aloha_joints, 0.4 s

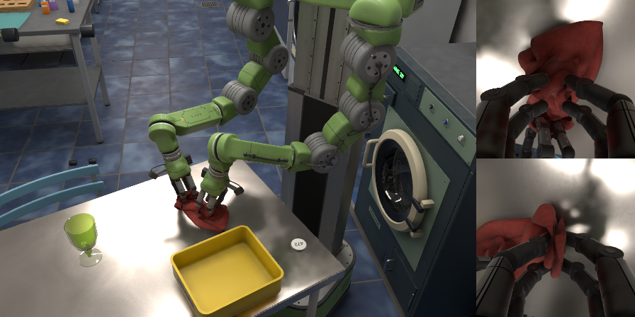R joints 9 -30 68 61 148 130 -123, 417 -184 33, -5 27 -96, -35 -91 -24, 3, tips 18 -7 148, 18 12 147, -18 8 148, -18 -9 148. L joints -35 -5 31 85 145 125 5, 413 -86 49, 5 -23 -97, 98 20 0, 17, tips 18 17 146, 18 -16 146, -18 -16 146, -18 16 146. Torso joints 686. Base. Camera 1125 638 1016, -60 -51 -61, -65 76 0
[-0.614, -0.079, 0.536, 1.477, 2.537, 2.190, 0.086, 0.13, 0.018, 0.017, 0.146, 0.018, -0.016, 0.146, -0.018, -0.016, 0.146, -0.018, 0.016, 0.146, 0.156, -0.528, 1.184, 1.063, 2.589, 2.275, -2.153, 0.02, 0.018, -0.007, 0.148, 0.018, 0.012, 0.147, -0.018, 0.008, 0.148, -0.018, -0.009, 0.148, 0.686, 0.000, 0.000, 0.000]

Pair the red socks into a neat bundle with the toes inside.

[-0.613, -0.080, 0.540, 1.478, 2.533, 2.196, 0.082, 0.19, 0.018, 0.019, 0.147, 0.018, -0.019, 0.147, -0.018, -0.020, 0.147, -0.018, 0.020, 0.147, 0.156, -0.527, 1.184, 1.063, 2.590, 2.275, -2.151, 0.00, 0.018, 0.026, 0.125, 0.018, -0.033, 0.117, -0.018, -0.035, 0.116, -0.018, 0.035, 0.115, 0.686, 0.000, 0.000, 0.000]
